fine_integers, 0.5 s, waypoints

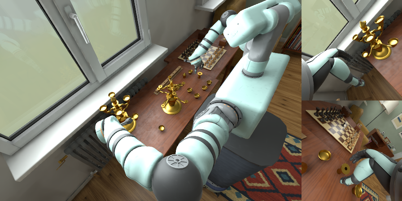R 396 -356 91, -1 0 -100, -9 -100 0, 58, tips 13 4 104, 20 74 105, 6 75 105. L 414 475 314, 0 -1 -100, -100 0 0, 70, tips 12 2 105, 20 -80 105, 5 -80 105. Base. Camera 37 536 909, 46 -41 -79, -76 -64 -11
39585,-35563,9118,31377,-1462,-221,5797,1296,400,10447,2032,7429,10526,570,7484,10550,41433,47454,31400,22130,-22206,20,7006,1246,220,10451,1962,-8046,10517,548,-8046,10545,0,0,0

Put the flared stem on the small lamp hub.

38480,-37490,7549,31184,-3822,-118,5800,1303,466,10443,2030,7406,10522,568,7503,10552,41446,47498,31362,22121,-22202,7,7058,1255,302,10451,1959,-8066,10514,544,-8066,10545,9,-1,-4
